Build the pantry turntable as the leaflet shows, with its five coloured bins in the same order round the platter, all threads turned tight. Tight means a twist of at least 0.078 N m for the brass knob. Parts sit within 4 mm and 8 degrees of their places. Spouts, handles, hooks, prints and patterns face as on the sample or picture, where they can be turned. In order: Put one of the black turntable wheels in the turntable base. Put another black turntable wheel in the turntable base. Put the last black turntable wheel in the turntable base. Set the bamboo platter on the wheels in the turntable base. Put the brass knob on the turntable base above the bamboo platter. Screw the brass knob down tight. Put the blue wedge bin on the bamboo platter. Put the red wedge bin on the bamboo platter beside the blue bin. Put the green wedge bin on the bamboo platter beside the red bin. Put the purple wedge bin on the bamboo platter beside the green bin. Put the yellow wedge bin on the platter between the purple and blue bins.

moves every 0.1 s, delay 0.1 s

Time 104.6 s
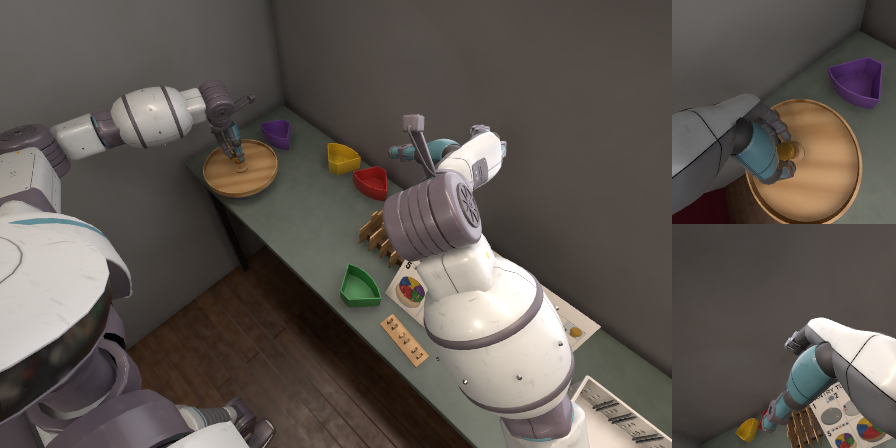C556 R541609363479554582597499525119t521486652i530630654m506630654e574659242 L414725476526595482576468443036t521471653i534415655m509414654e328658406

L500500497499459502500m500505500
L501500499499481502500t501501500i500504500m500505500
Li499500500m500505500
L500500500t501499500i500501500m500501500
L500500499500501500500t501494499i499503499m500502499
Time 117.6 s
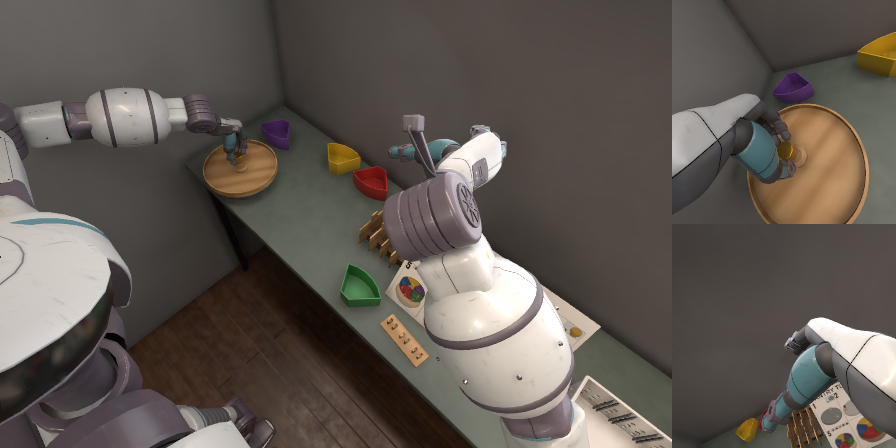C556 R541609363479554582597499525119t521486652i530630654m506630654e574659242 L415726476501599487501487401037t521471653i534413655m509413655e315640402

L500501499500448502500
L501500499500447502500e536557507
L501501498500447502500
L501500497499447502500t500499500i500501500m500502500
L501502496499454502500i500504500m500505500e540531509
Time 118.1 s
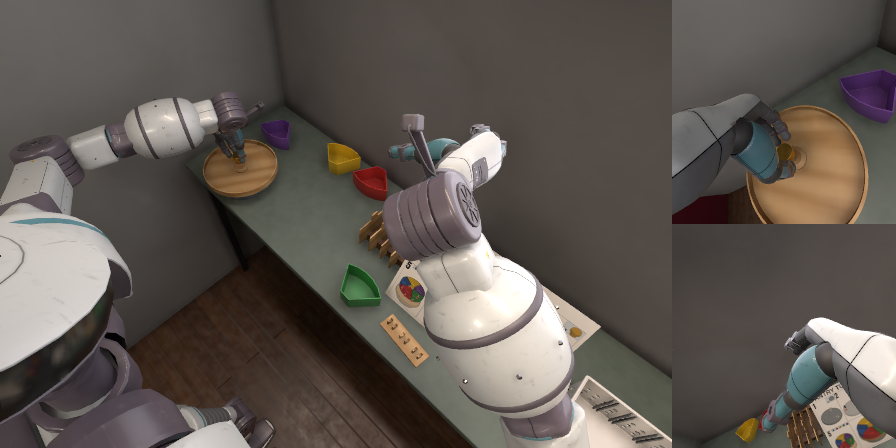C556 R541609363479554582597499525119t521486652i530630654m506630654e574659242 L414726476512599494584486447037t521471653i534413655m509413655e333668405

L502501498499464503500i500505500m500506500e529505513
L501499499499469502500i500505500m500506500e520483517
L500498499499473501500i500505500m500506500e514476516
L499499500499485501500i500505500m500501499
Li500505500m500500499
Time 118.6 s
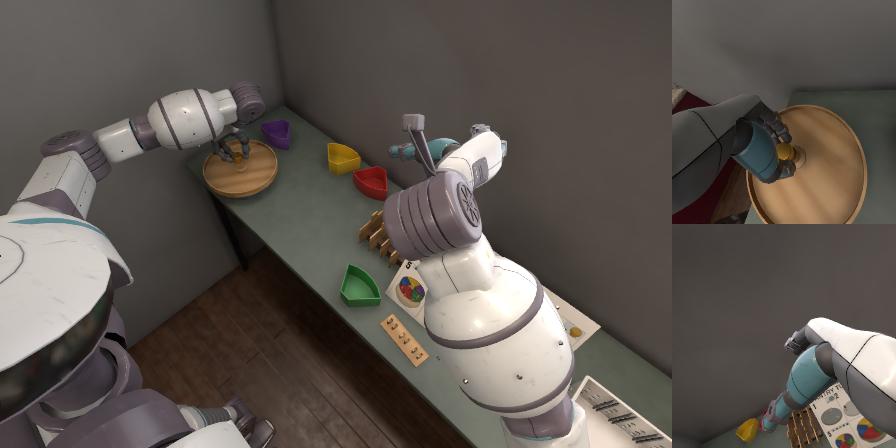C556 R541609363479554582597499525119t521486652i530630654m506630654e574659242 L414726476512599500599488498029t521470653i534421655m509420655e343663412

L501500499499500500500i500506500
Lt500496499i499501499m500503499
L501500500500507500500t501492499i499503499m500505499e495493501
L501500501500527500500t501488498i498505498m500507498
L500500501500546500500t501486497i498508498m500508498
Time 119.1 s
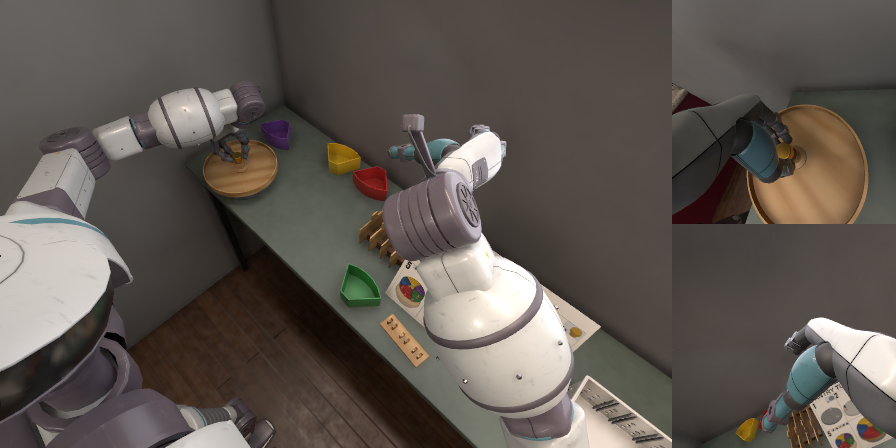C556 R542609363479554582597499526119t521486652i530630654m506630654e574660243 L415726476512599497597488480025t521467653i534422655m509421654e340660412

L500500501500554499500t501485496i499509497m499509497
L500500501500555499500t501483496i499510497m499509497
L500501501500555499500t502481495m499510496
L500501501500555499500i498510497
L500501500500554498500
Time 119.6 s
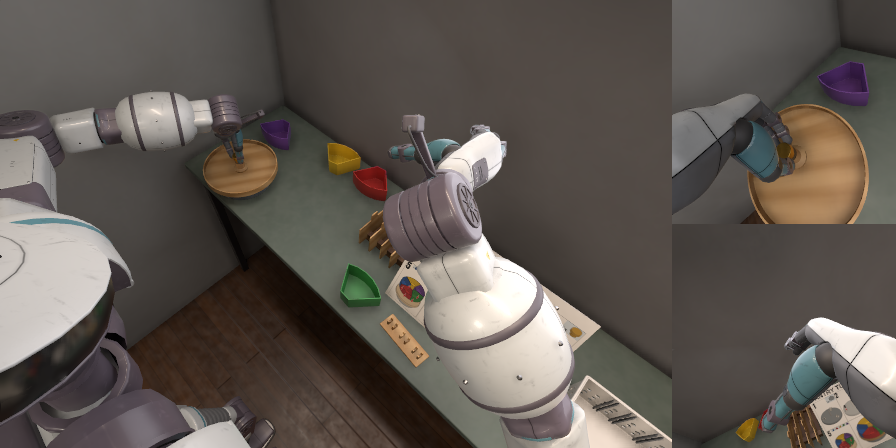C556 R542609363479554582597499526119t521486652i530630654m506630654e574659242 L415726476502599488533488406024t522467653i534423655m509423654e322643406

L500501500500552498500t501481495
L499500500500547498500
L499501500500541498500
L499501500500537499500
L499500500500534499500
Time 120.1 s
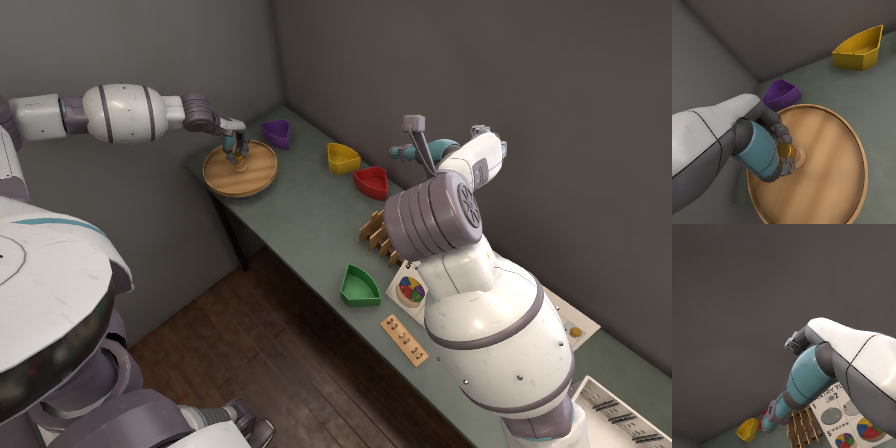C556 R542609363479554582597499526119t521486652i530630654m506630654e574659242 L415726476493599490451488414024t522467653i534422655m509422654e314630402

L499500501499531499500
L498500501499530499500
L498500501499530499500
L499501500499530500500
L500500500499530500500t499481495
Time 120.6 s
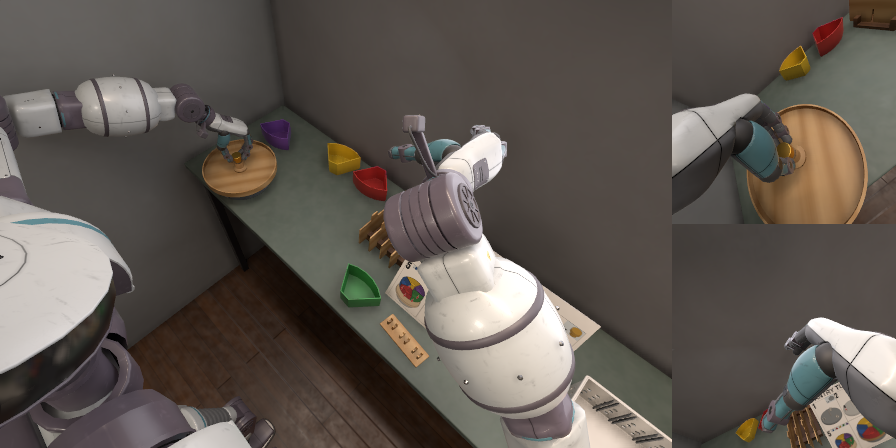C556 R541609363479554582597499526119t521486652i530630654m506630654e574659243 L415726476489599495412488455024t522467653i534422655m508423654e314630403

L500500500499531500500
L500501500499534500500
L500500500499537500500e517522509
L500500500499542500500
L500501500499549500500
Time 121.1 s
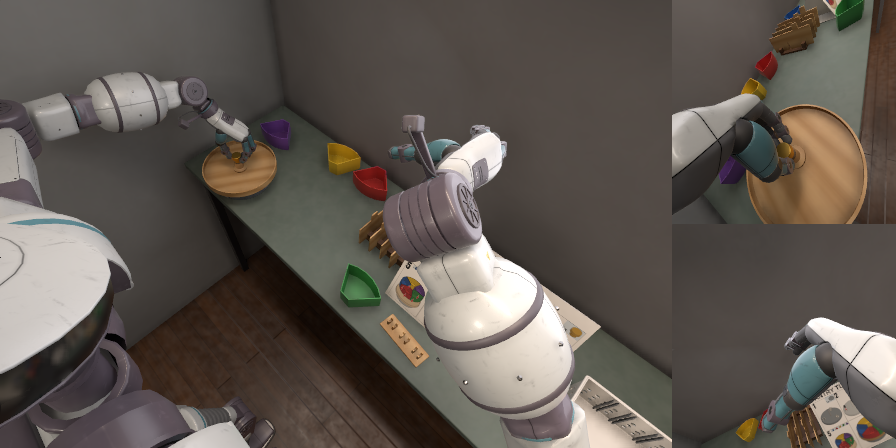C556 R541608363479554582597499526119t521486652i530630654m506630654e574659242 L415726475488599504403488520024t521467653i534422655m508422654e321641406

L500501499499553501500
L500500500499554501500
L500500500500555501500
L501501500500555502500e540515515
L501500500500555502500
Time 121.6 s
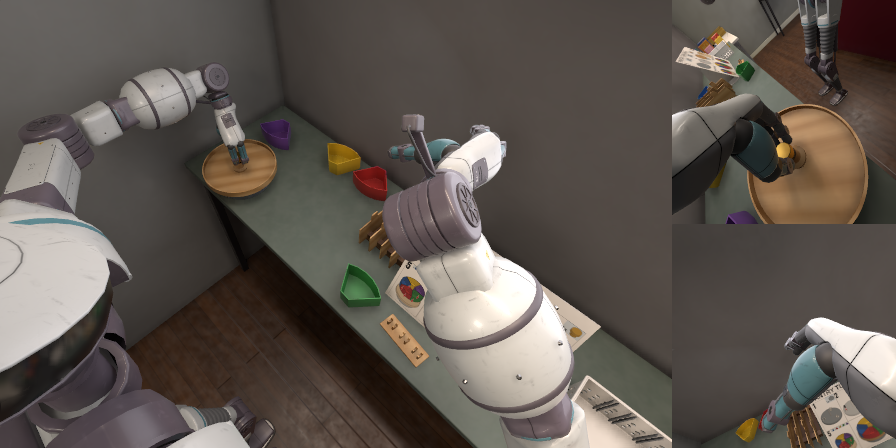C556 R541609363479554582597499525119t521486652i530630654m506630654e574659243 L414726475498599512466488593024t521467653i534423655m508422654e340654414

L501500500500555502500
L501500500500544502500
L502500500500522502500
L502500500500506502500
hold
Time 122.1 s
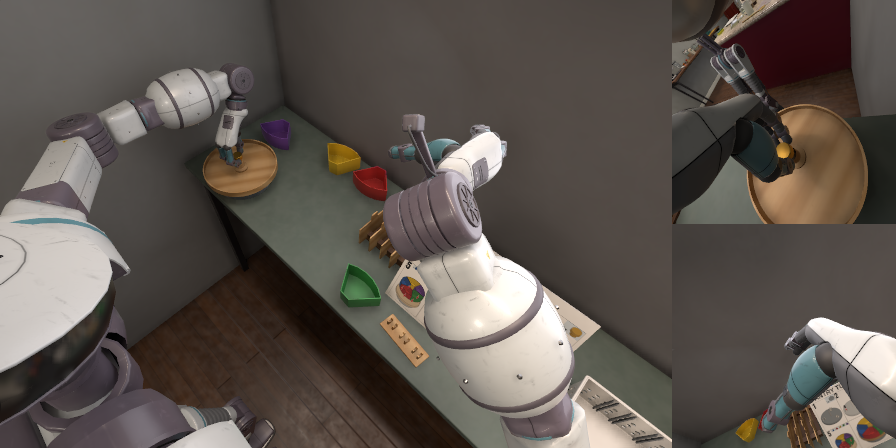C556 R541609363479554582597499525119t521486652i530630654m506630654e574659243 L415726476504599512527488596024t521467653i534423655m508422654e349656417

hold
hold
L501500500500499500500t500489497i499505498m500505498
L501500500500498500500t500499500i500501500m500501500
L501500500500498500500t500501500i500499500m500499500
L501500500500498500500
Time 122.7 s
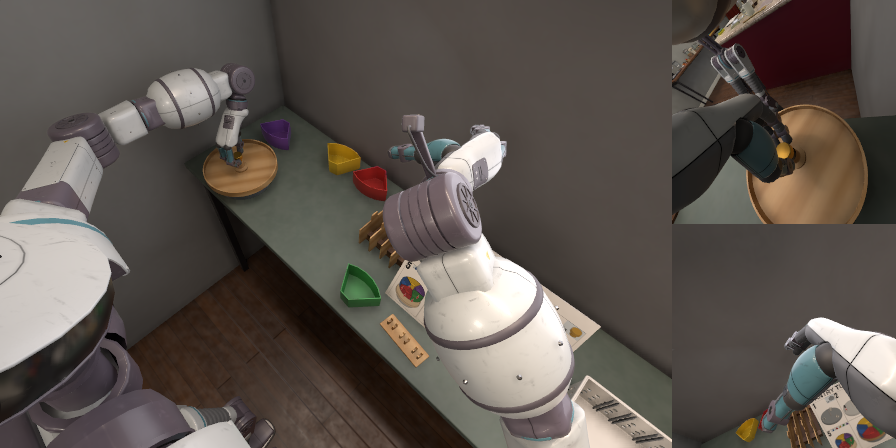C556 R541609363479554582597499526119t521486652i530630654m506630654e574659242 L415726476503599512525488596026t521468653i534421655m509421655e349656417

L500500501500498500500t500501500i500499500m500499500
L500500501500498500500
L500500500500498500500t500504500i500496500m500496500
L500500500500494500500t500504500i499492500m500492500
L500500501500475500500t500503500
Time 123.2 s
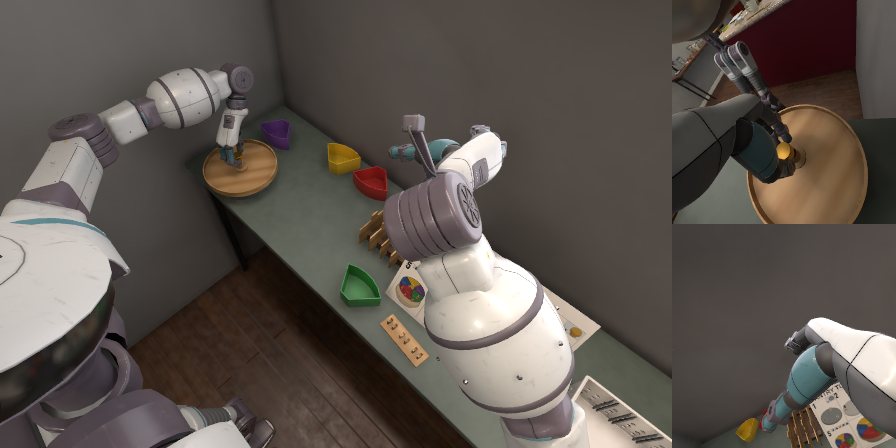C556 R542609363479554582597499525119t521486652i530630654m506630654e574659242 L415726476503599512519488597034t521471653i534417655m509416655e349656417

L500500501500455500500t500499500i500496500m500497500e482496494
L500500500500446500500t500499500
L500499501500443499500i500501500
L499500501500443499500e459481486
L500499501500444499500
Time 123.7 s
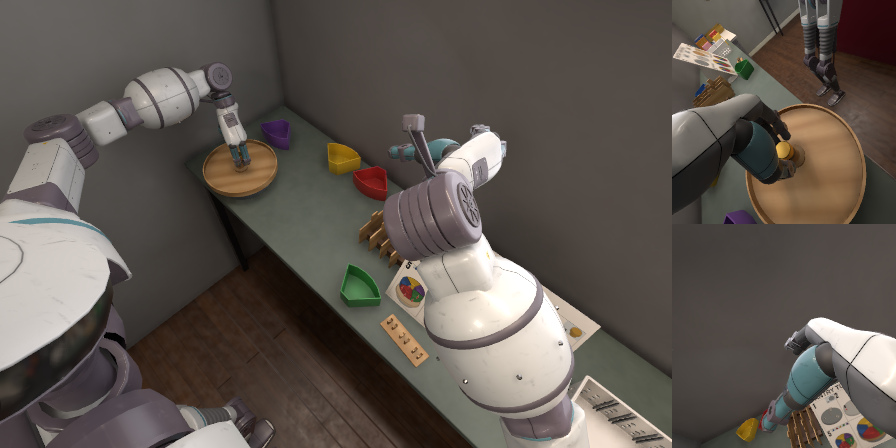C556 R541609363479554582597499526119t521486652i530630654m506630654e574659242 L415727476490599509431486571037t521471653i534413655m509413655e334652412

L501499501500446498500
L500499501501449498500
L499500501501454498500
L499500500501460498500
L500500500500464498500
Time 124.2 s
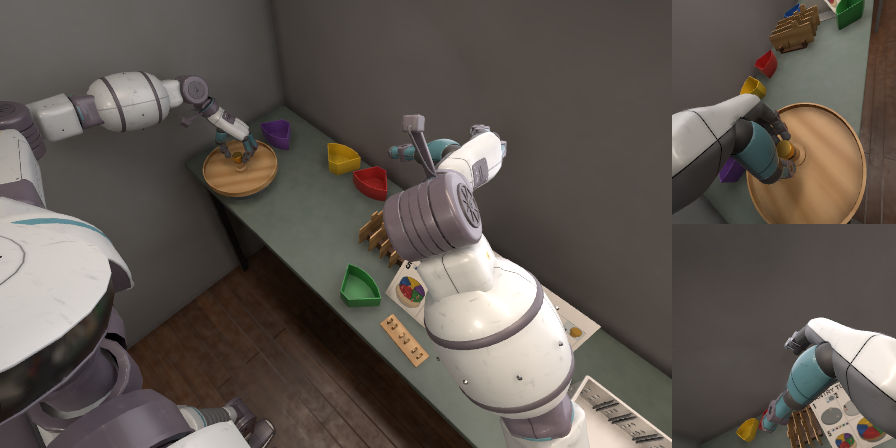C556 R541609363479554582597499526119t521486652i530630654m506630654e574659242 L415727476487599499401487490037t521471653i533413655m509413655e318637405

L500500501501466499500
L500500501501468499500
L500500500501469499500
L499500500501469500500
L499500500500469500500
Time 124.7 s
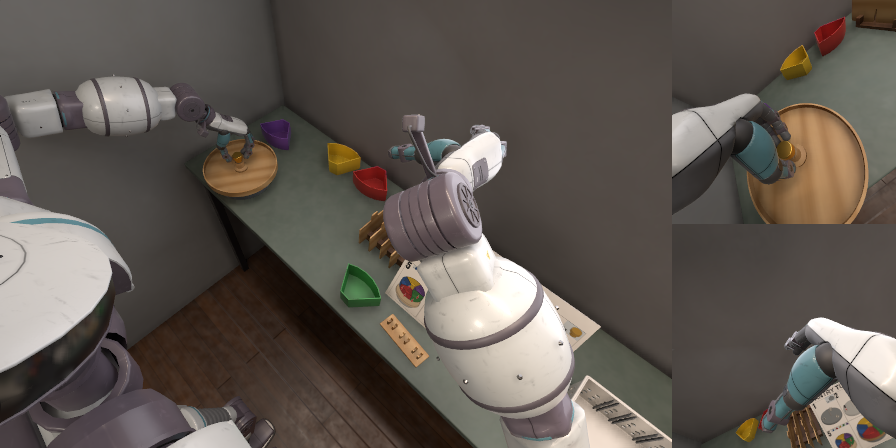C556 R541609363479554582597499526119t521486652i530630654m506630654e574659243 L415726476490599492425488435037t521471653i533413655m509413655e313629402

L500500500500469500500
L499500500501469500500
L499500500501468501500
L500500500500463501500
L500500500500458501500
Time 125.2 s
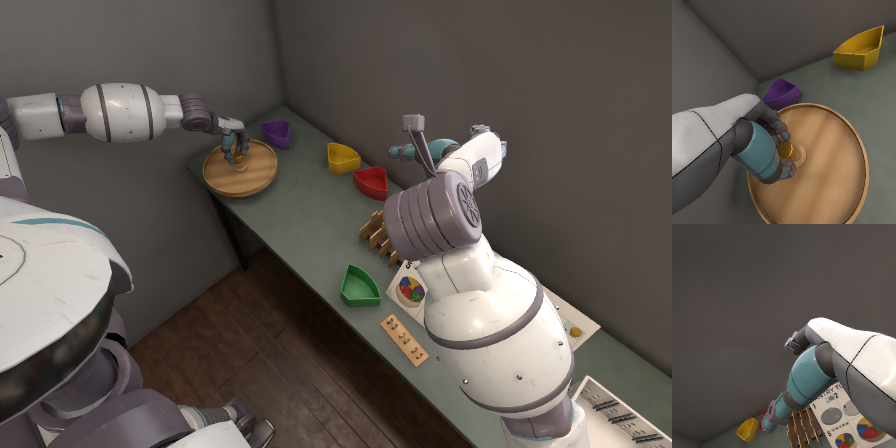C556 R541609363479554582597499525119t521486652i530630654m506630654e574659243 L415726476498599487477487403037t521471653i533413655m509413655e315632403

L499501500501453501500
L499501499500448501500i500501500e524532512
L500500499500445501500t500496500i500505500m500504500
L500499499500444502500t500495500i500506500m500505500
L500501498499458502500t500495500i500506500m500505500
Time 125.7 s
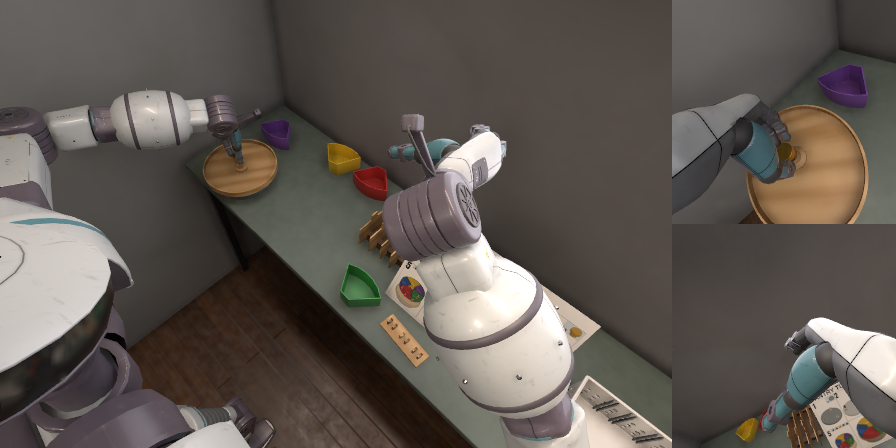C556 R541609363479554582597499525119t521486652i530630654m506630654e574659243 L414726476510599492567487427032t521469653i533417655m509416655e327649408

L501501499499481502500t501501500i500506500m501505500
Li500506500m501505500
Li500501500m500505500
Lt501496499i500503499m500501499
L501501499500514501500t501489498i499506498m499503498
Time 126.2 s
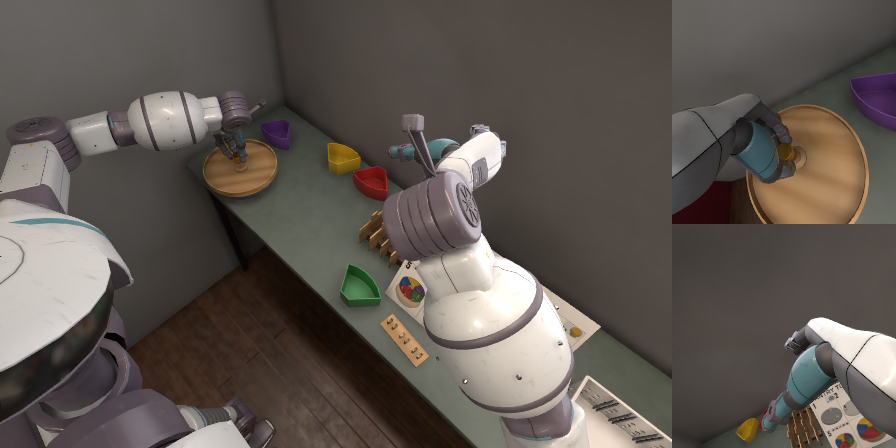C556 R541609363479554582597499526119t521486652i530630654m506630654e574659242 L414726476510599493579488440028t522470653i534422655m509422655e331653410

L501501500500535500500t501482496i499509497m499506497
L501500500500548500500t502478494i498512496m499509496
L500500500500552500500t502479495
L499500500500539499500m500509497
L499500500500517499500i498512496
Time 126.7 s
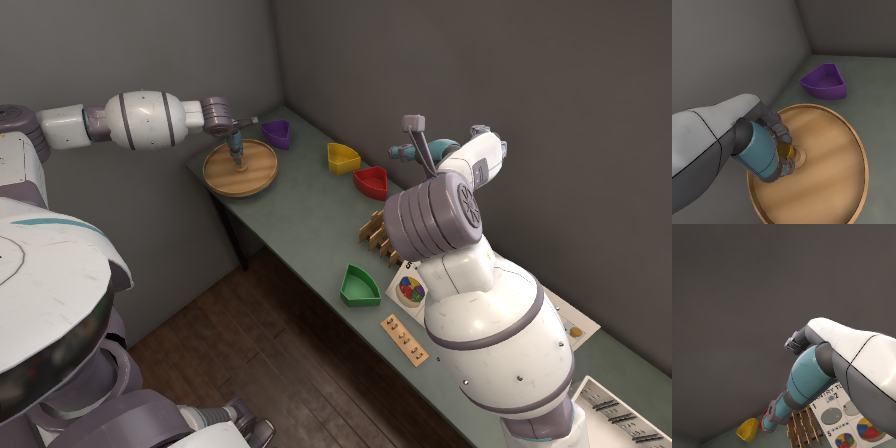C556 R541609363479554582597499526119t521486652i530630654m506630654e574659242 L415727476501599488517488402023t522466653i534422655m508423654e319639405

L499500500500504499500
hold
hold
Lt501483496i498511497m500507497
Lt500486497i498509498m500505498
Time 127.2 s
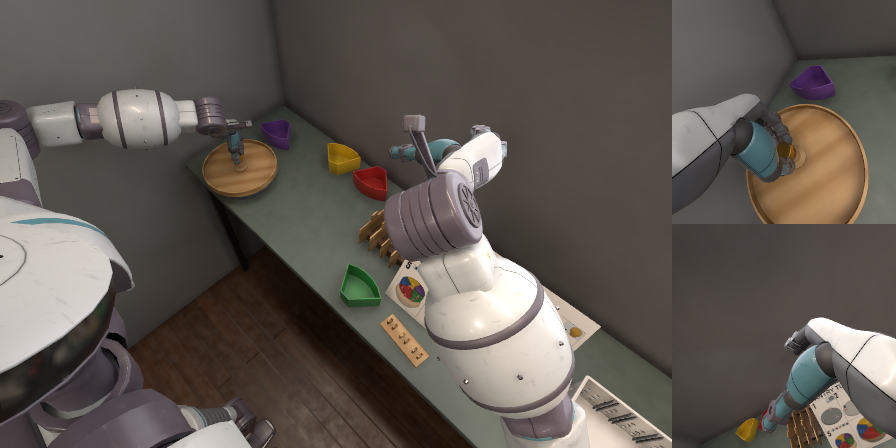C556 R542609363479554582597499526119t521486652i530630654m506630654e574659242 L415727476501599488513488402024t522467653i534422655m509423654e318638405

L500501500500513500500t501484496i498510497m500506498
L500501499500533500500t501481495i498512496m499507497
L500500499500542500500t502479494m499508497
L500500499499540499500i498513496
L500500499499537499500
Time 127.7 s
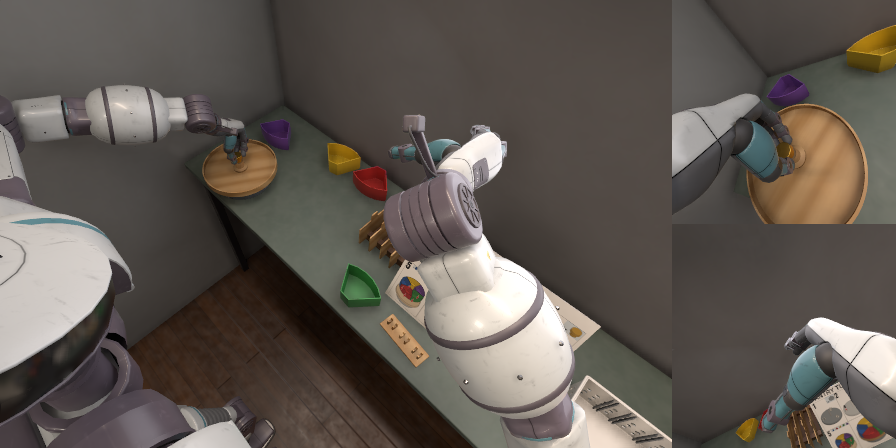C556 R541609363479554582597499526119t521486652i530630654m506630654e574659242 L415727476494599489461488409023t522466653i534422655m508422654e314630403

L499499500500528499500
L499499500
L499499500500503500500
hold
hold
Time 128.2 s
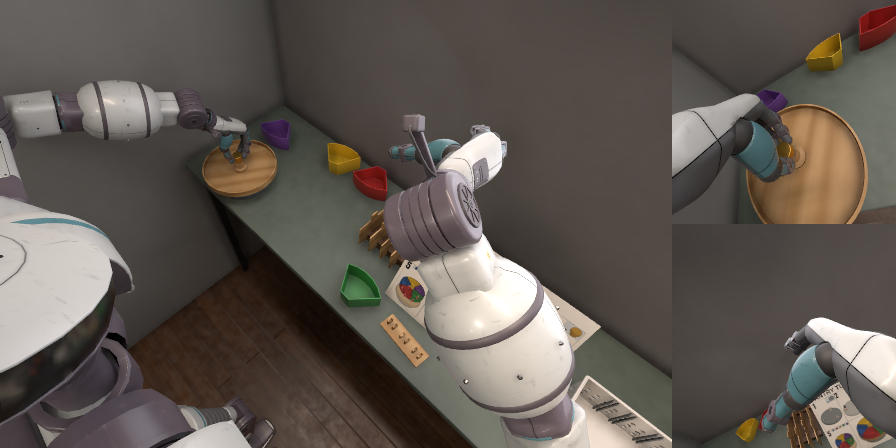C556 R542609363479554582597499526119t521486652i530630654m506630654e574659242 L415727476492599491440488421023t522466653i534422655m508422654e313629402

L499500499500513500500
L499500499500526500500
L500500499499530500500
L500500499499531500500
L500500499500532500500
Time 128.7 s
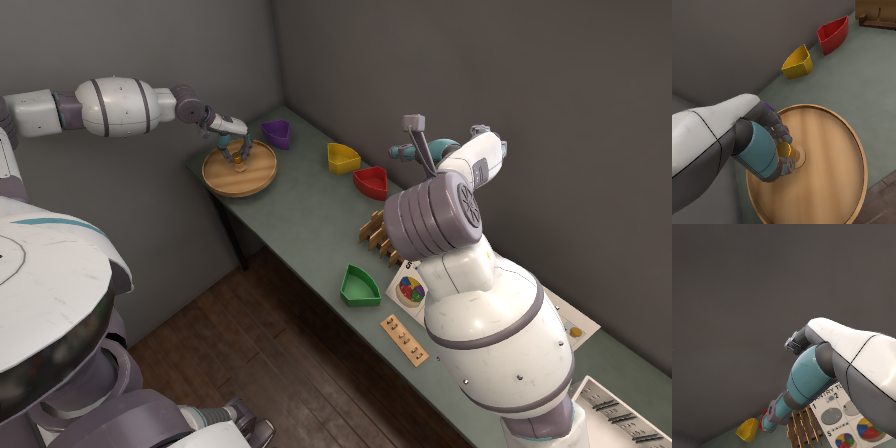C556 R542609363479554582597499526119t521486652i530630654m506630654e574659242 L415727476489599495413488452023t522466653i534422655m508422654e314630402

L500500499500532500500t500481495
L500500499499527500500
L500499499499515500500
L500499499t495480494
hold
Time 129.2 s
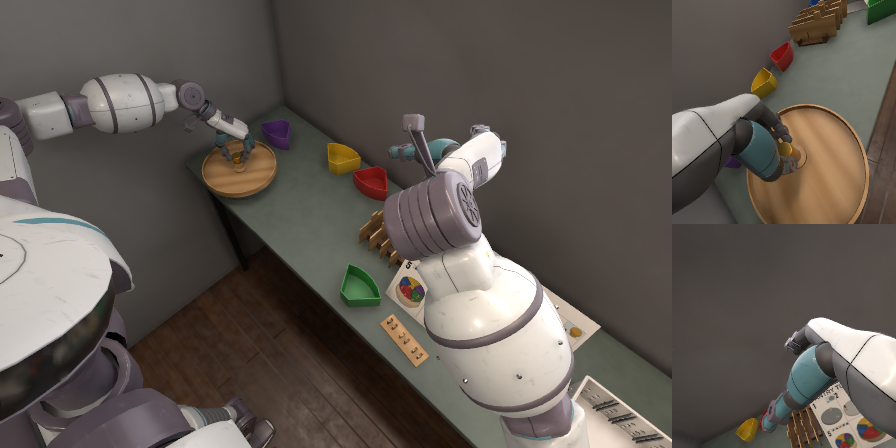C556 R541609363479554582597499526119t521486652i530630654m506630654e574659243 L415727476488599499402488486023t526466653i534422655m508424654e316635404

hold
Lt494480494
hold
L500500499500508500500
L500500499500524500500t493480494m501505497
L499500498500537501500e519522510
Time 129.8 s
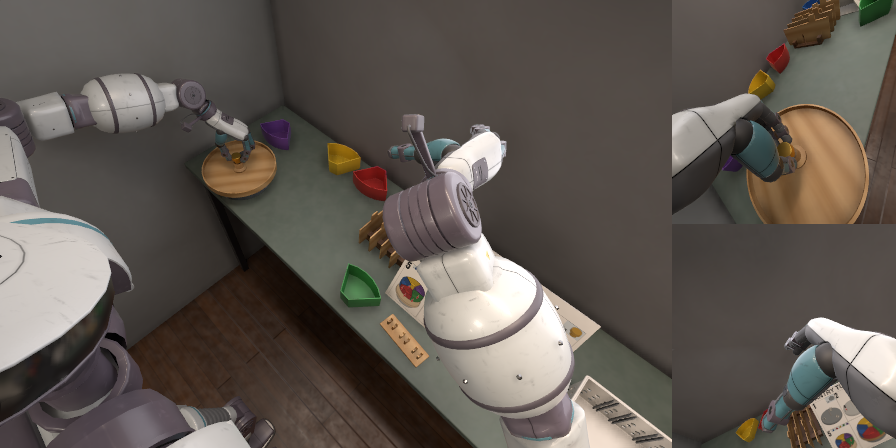C556 R541609363479554582597499526119t521486652i530630654m506630654e574659242 L415727475488599501401488501023t526466653i533422655m508424654e318638405

L499500499500545501500
L499500499500549500500t492480494m500506498
L500500499499536500500
hold
L500500499
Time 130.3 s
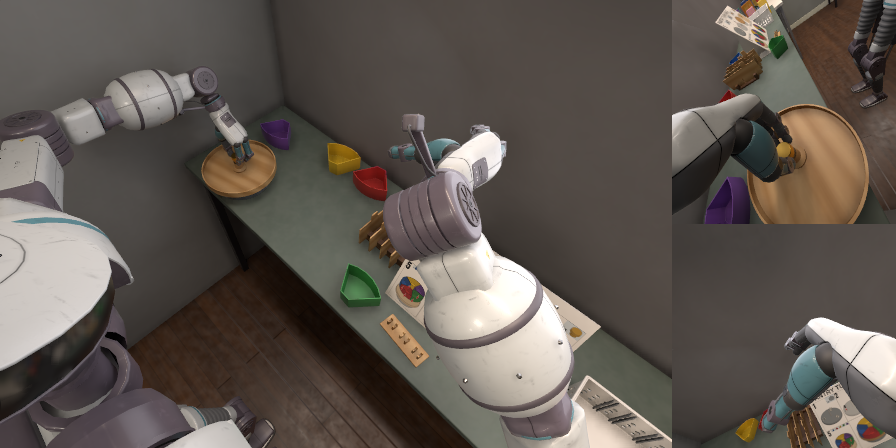C556 R542609364479554582597499525119t521486652i530630654m506630654e574659242 L414727475492599508421489560023t522466653i534422655m509423654e329649410

L499500499500501501500
hold
hold
hold
hold
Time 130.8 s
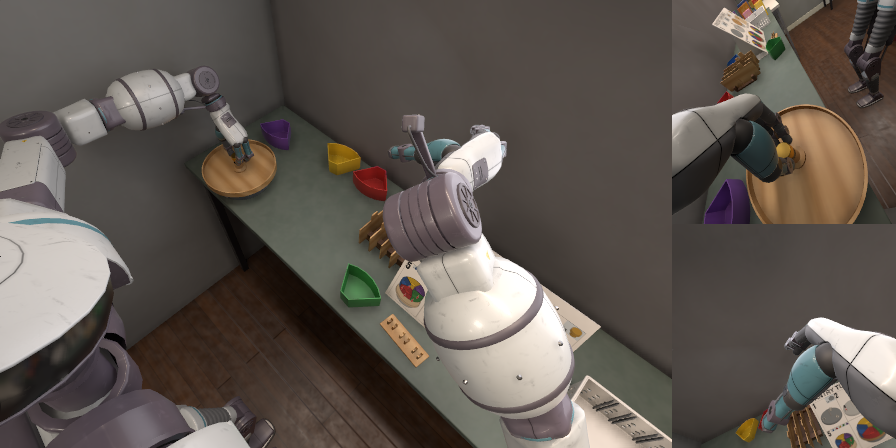C556 R542609363479554582597499526119t521486652i530630654m506630654e574659242 L414727475491599508421488560023t521466653i534422655m509423654e329649410

L500500500500500501500t496483495i499511496m500506497
L500500500500499501500t498493499i499505499m500503499
L500500500500498500500t501500500i500499500m500500501
L500500500500498500500t500501500m500499500
L499500500500498500500i500499500
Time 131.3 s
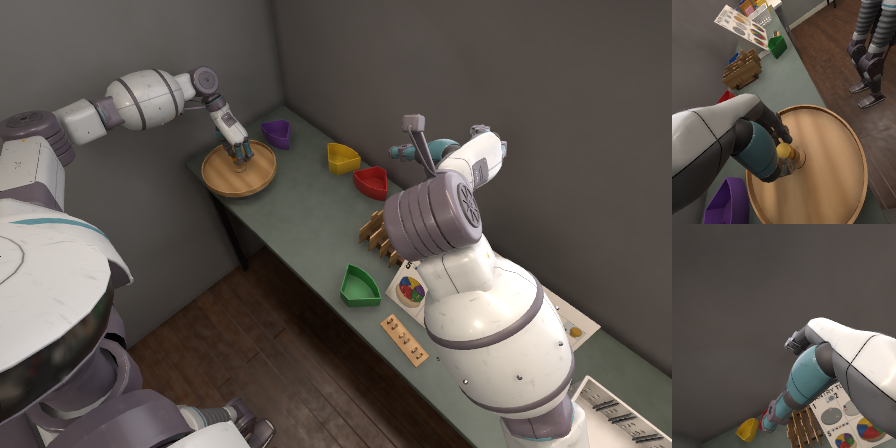C556 R542609363479554582597499526119t521486652i530630654m506630654e574659242 L414726475491599507419488558026t521468653i534421655m508422655e329649409

Lt500500499i500499500m500499500
L500500500500499500500t500501500i499498500m500498500
Lt500506500i499493500m500492500
Lt500510500i499488499m500487500
Lt500507500i500491499m500490500
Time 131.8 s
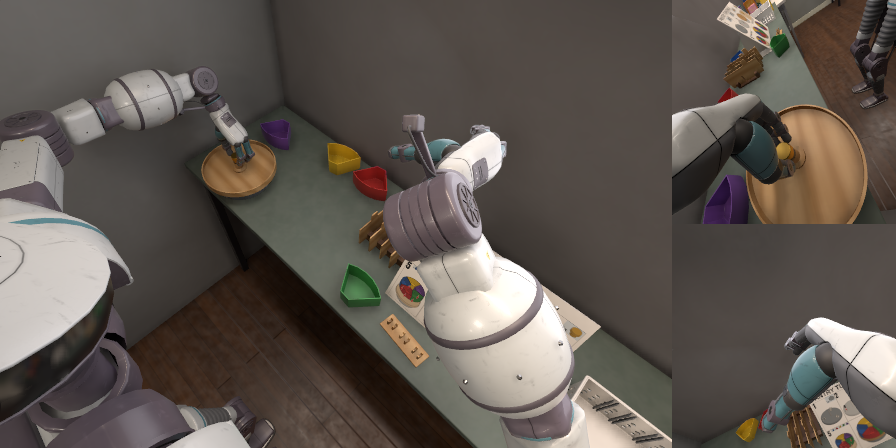C556 R541609363479554582597499526119t521486652i530630654m506630654e574659242 L414727475490599507418488556039t521474653i533414655m508413654e328648409

Lt500502500m501496500
L500499500t500498500
L500491500
L500480499500499501500i500501500
L502468498497494502500
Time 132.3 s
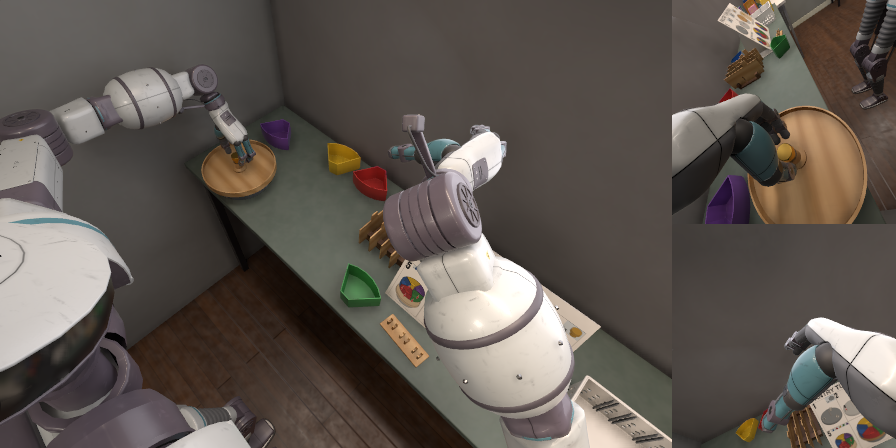C556 R541609363479554582597499526119t521486652i530630654m506630654e574659242 L414722475490599507418488556045t521475653i533409654m509409654e328647409

L506461496494489503500
L512459492491486503500
L517461486490485503500
L521465482490484503500
L524468478490484502500e499491501
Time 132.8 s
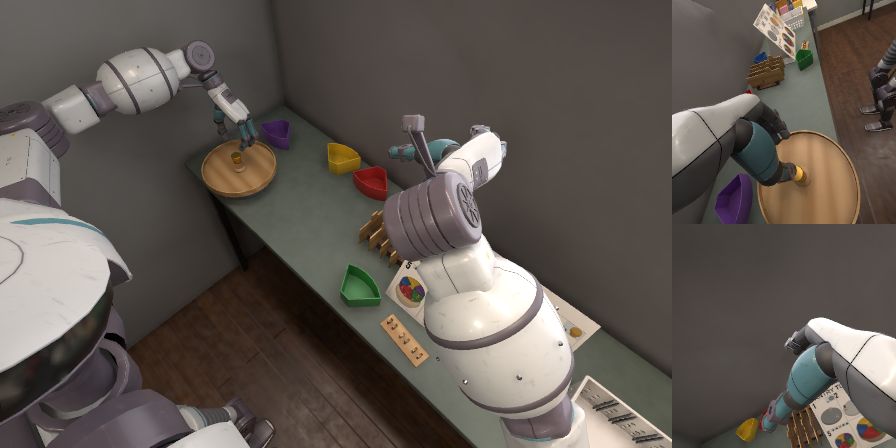C556 R542609363479554582597499526119t521486652i530630654m506630654e574659242 L421701468485598489407489535045t521475653i533410654m509409654e328643410

L527473475490484501500
L528476473489484500500
L530480472489484500500
L530481472489484500500
L531483471489484498500
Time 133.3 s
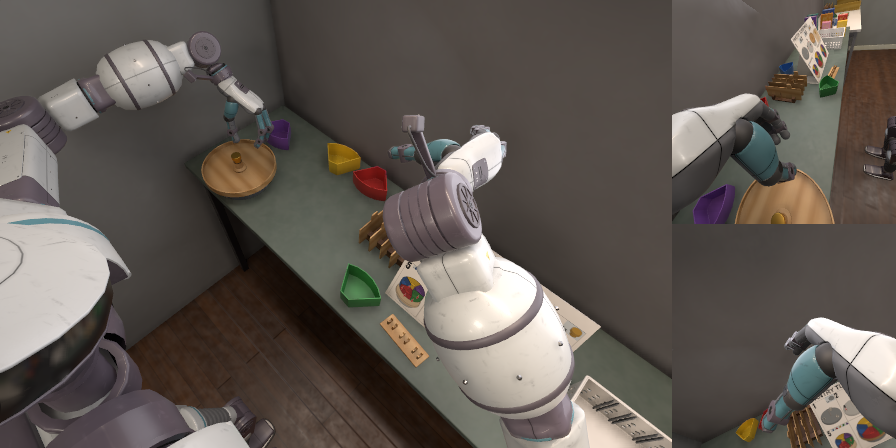C556 R541609363479554582597499526119t521486652i530630654m506630654e574659242 L437688453489593466401491507044t521475653i533410654m509409654e327641410

L530485470490483497500
L530487469490483497500
L531488468490484497500
L532491468490484496500
L532492468490484495500
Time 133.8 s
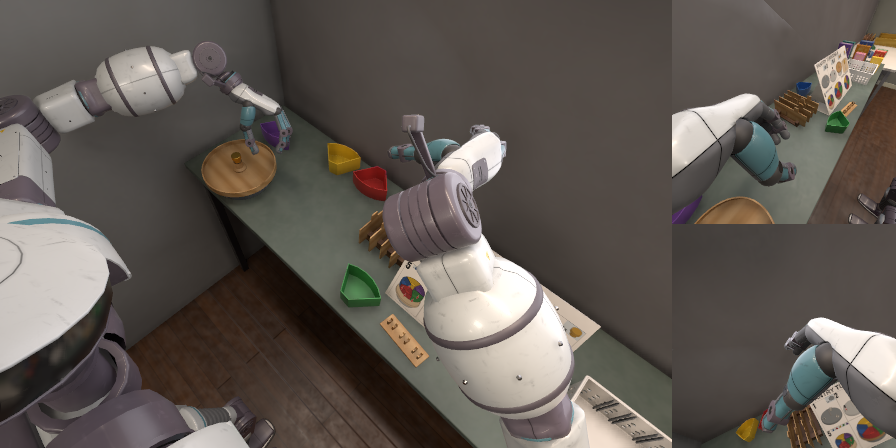C556 R541609363479554582597499526119t521486652i530630654m506630654e574659242 L455681435507586449403494478044t521475653i533410654m509409654e325639409

L531493468490484495500
L531494467490483495500e493493497
L532496466491483494500e493493497
L532497466492484493500
L532499466492484492500
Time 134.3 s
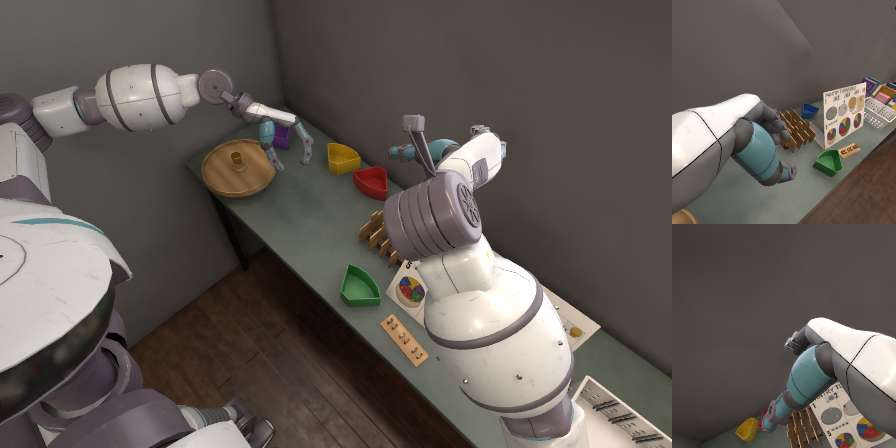C556 R541608363479554582597499526119t521486652i530630654m506630654e574659242 L473677416531574440413497451044t521475653i533410654m509409654e323637408

L532502466492483492500
L529504468493485493500
L525506472495487493500
L522508476495488493500
L518508479496490494500
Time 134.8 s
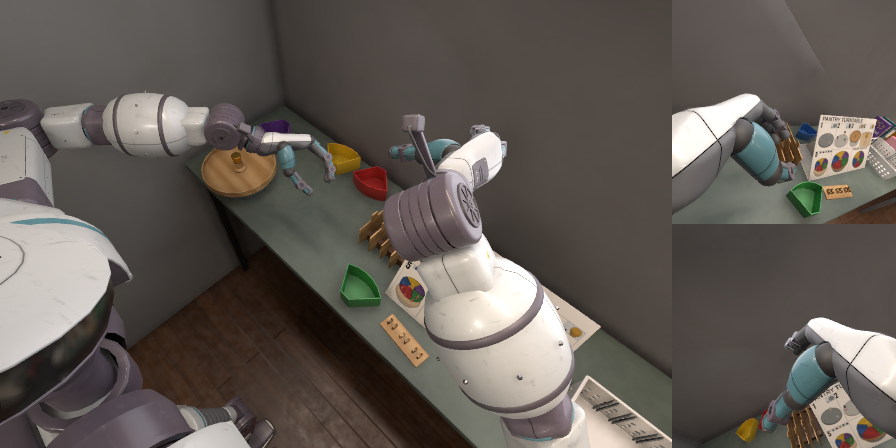C556 R542609363479554582597499526119t521486652i530630654m506630654e574659242 L489679400555561443429499430044t521475653i533410654m509409654e325642409

L512506485497493496500
L506503494
hold
hold
hold
hold
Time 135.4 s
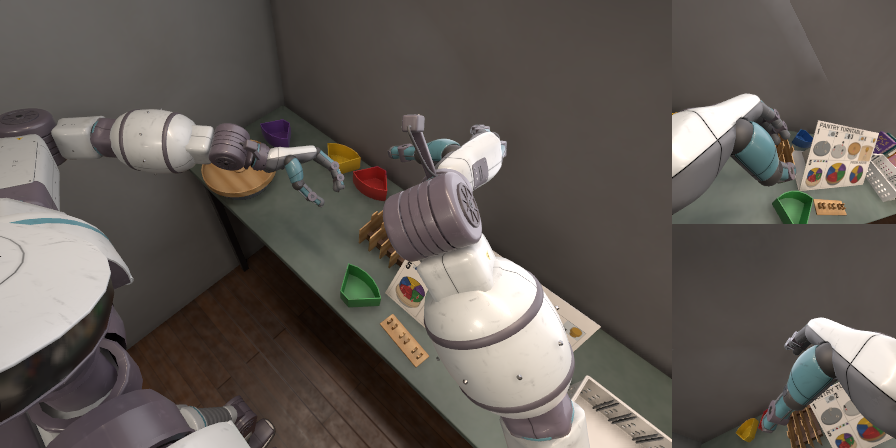C556 R541609363479554582597499526119t521486652i530630654m506630654e574659242 L493680396561557445433500426044t521475653i533410654m509409654e327647409

hold
B500500494
B500500483
B500500470
B500500458
B500500448
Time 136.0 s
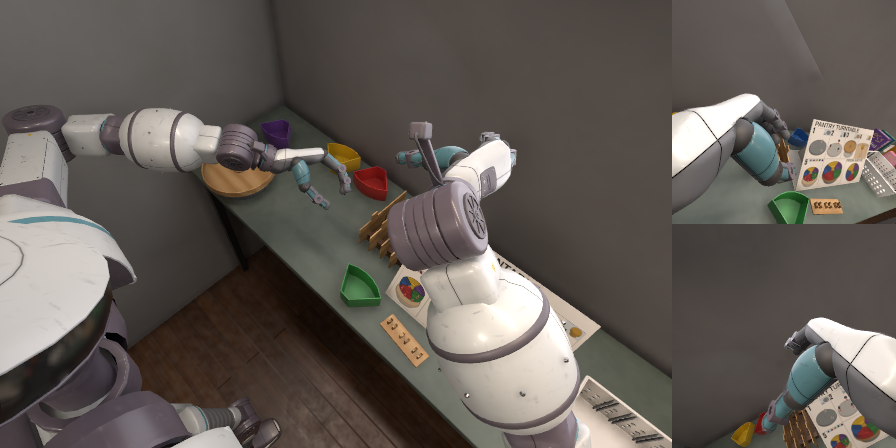C556 R547609356484554583598499519119t521486652i530630654m506630654e571659230 L500680392557557442429500430044t521475653i533410654m509409654e339647416

B500500439
B500500432
B500500427
B500500424
B500500424
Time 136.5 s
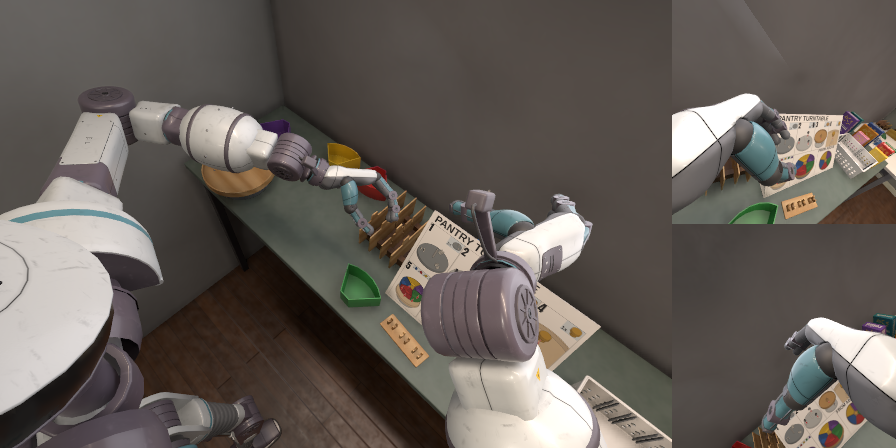C556 R565609322505554584600499494119t521486652i530630654m506630654e556659193 L529680368541557429413500450044t521475653i533410654m509409654e380647433

B500500427
B500500431
B500500437
B500500446
B500500457
